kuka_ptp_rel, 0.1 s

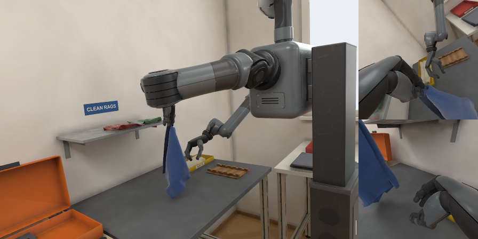R joints 61 52 -101 95 29 3 91, 529 -6 133, -27 56 -78, 88 47 3, 24, tips 17 26 124, 25 67 124, 6 67 124, -14 68 121. L joints 32 78 -28 125 99 -54 -24, 507 165 341, 7 -10 -99, -36 93 -12, 0, tips 14 -40 124, 24 -51 124, 6 -51 126, -13 -48 121. Torso joints 796. Base. Camera -295 928 502, 69 -71 -13, -72 -69 -8

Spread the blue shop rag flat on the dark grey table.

R: PTP_REL {A1 2.00, A2 -1.88, A3 -2.97, A4 -2.99, A5 1.13, A6 4.30, A7 1.15}
R: GRIP(24.5)
L: PTP_REL {A1 1.23, A2 -1.65, A3 -0.70, A4 -1.12, A5 1.01, A6 -1.97, A7 -2.74}
